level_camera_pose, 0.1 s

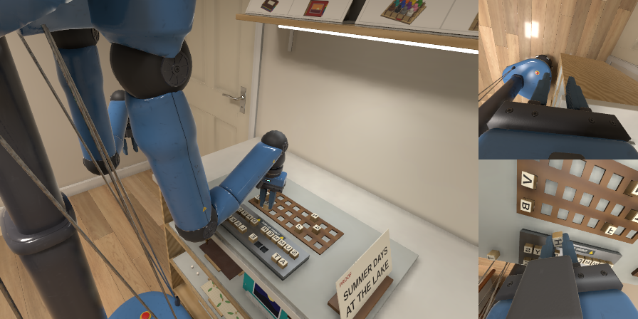R 118 580 711, 0 100 1, 92 0 -38, 19. L -442 582 1038, 0 100 0, 75 0 66, 34. Base. Camera 1502, 2 51 86, 100 -4 0
R530645428500600501592500462019 L389646510500600500575500566034 B500500500

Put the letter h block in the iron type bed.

R527645415500600501600500502000
